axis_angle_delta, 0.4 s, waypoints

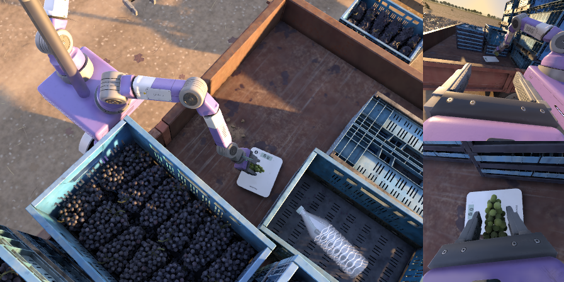R 229 -777 133, 30 -56 -78, -92 -39 -8, 55. L 447 61 392, -18 -98 -11, -98 18 4, 94. Camera -335 -914 1820, 30 21 -93, 62 -78 3

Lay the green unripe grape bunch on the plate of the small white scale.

right position: 1.7 -2.9 -4.0; rotation: -0.01 0.61 0.79 0.7; gripper: 5.3
left position: 0.0 0.0 0.0
